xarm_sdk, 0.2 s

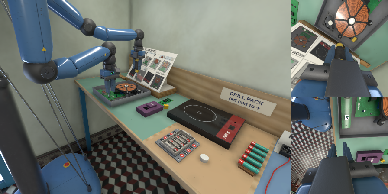R 348 -138 972, 1 0 -100, 99 15 1, 24. L 646 -1 1040, 0 0 -100, -42 91 0, 30. Base. Camera -3 -820 1295, 61 66 -43, 76 -65 7
right.set_servo_cartesian([348.5, -138.2, 972.1, 179.7, 0.1, 98.4])
right.set_gripper_position(217)
left.set_servo_cartesian([646.0, -0.7, 1040.2, 179.8, 0.0, -155.4])
left.set_gripper_position(272)
base.move(0.0, 0.0, 0.0)

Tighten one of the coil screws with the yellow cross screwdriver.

right.set_servo_cartesian([349.7, -138.2, 971.6, 179.8, 0.1, 98.4])
left.set_servo_cartesian([645.5, -0.1, 1041.8, 179.8, 0.0, -153.9])
left.set_gripper_position(2)
